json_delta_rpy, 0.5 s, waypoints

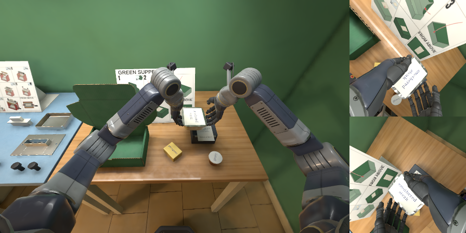R 551 -101 1059, 22 81 -55, 30 -59 -75, 18, tips 60 94 84, 32 131 110, 6 122 125, -18 113 120, -40 93 105. L 551 -77 1058, 21 -81 -55, -30 -59 75, 18, tips 60 -94 83, 32 -130 111, 7 -123 124, -17 -114 119, -40 -94 105. Base. Head 0 45. Camera 117 -2 1458, 70 0 -71, 0 -100 0

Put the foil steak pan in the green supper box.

{"right": {"position": {"x": -1.7, "y": 5.2, "z": 1.2}, "rotation": {"roll": 1.0, "pitch": -0.1, "yaw": 0.2}, "grip": 0.16, "thumb": {"thumb_x": 0.4, "thumb_y": -0.2, "thumb_z": 0.1}, "index": {"index_x": 0.4, "index_y": 3.5, "index_z": -3.8}, "middle": {"middle_x": 0.0, "middle_y": -5.0, "middle_z": 1.8}, "ring": {"ring_x": 0.0, "ring_y": -4.0, "ring_z": 2.0}, "little": {"little_x": 0.4, "little_y": -0.5, "little_z": 0.5}}, "left": {"position": {"x": -1.6, "y": -4.2, "z": 1.9}, "rotation": {"roll": -1.1, "pitch": -0.2, "yaw": -0.1}, "grip": 0.15, "thumb": {"thumb_x": 0.0, "thumb_y": 0.0, "thumb_z": -0.1}, "index": {"index_x": 0.4, "index_y": -2.6, "index_z": -3.4}, "middle": {"middle_x": 0.6, "middle_y": 5.7, "middle_z": 2.8}, "ring": {"ring_x": 0.0, "ring_y": 6.2, "ring_z": 1.9}, "little": {"little_x": 0.0, "little_y": 1.3, "little_z": 0.1}}, "base": {"forward": -10.7, "left": 8.2, "turn_left": 0.2}}
